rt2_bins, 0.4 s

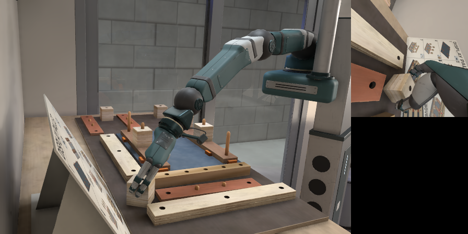R 153 799 65, 42 20 -88, -44 90 0, 69, tips 15 5 125, 24 89 125, 7 89 125. Base. Camera -357 1334 414, 60 -77 -24, -78 -62 5

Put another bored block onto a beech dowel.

0 128 128 125 128 128 128 77 128 130 128 128 126 128 128 125 128 128 128 128
